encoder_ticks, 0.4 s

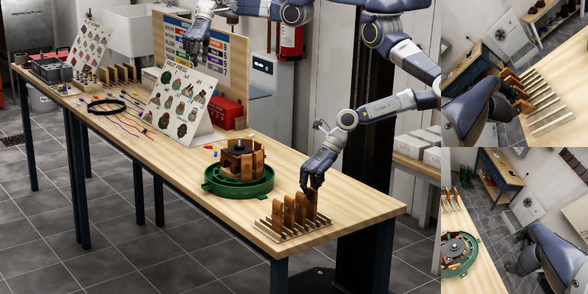R joints 62 91 -72 102 88 -71 11, 500 -211 433, 0 0 -100, 86 50 0, 28, tips 15 17 125, 15 77 125, 6 44 74, -10 40 66, -21 39 60. L joints 89 60 -123 105 22 -42 48, 418 294 121, 0 0 -100, -100 0 0, 7, tips 15 -36 124, 24 -58 125, 7 -58 125, -10 -40 59, -21 -39 53. Torso joints 787. Base. Camera 1618 1647 979, -50 -78 -37, -84 54 -1
2755,3081,1224,3213,3046,1244,2172,28,15,17,125,15,77,125,6,44,74,-10,40,66,-21,39,60,3062,2730,647,3242,2299,1572,2594,7,15,-36,124,24,-58,125,7,-58,125,-10,-40,59,-21,-39,53,787,0,0,2048

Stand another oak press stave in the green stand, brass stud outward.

2756,3081,1224,3213,3046,1244,2172,28,15,17,125,14,76,125,6,43,75,-10,40,66,-21,39,60,3057,2783,688,3306,2360,1527,2590,0,17,-57,117,22,-49,122,5,-47,120,-11,-42,57,-21,-40,52,787,0,0,2048
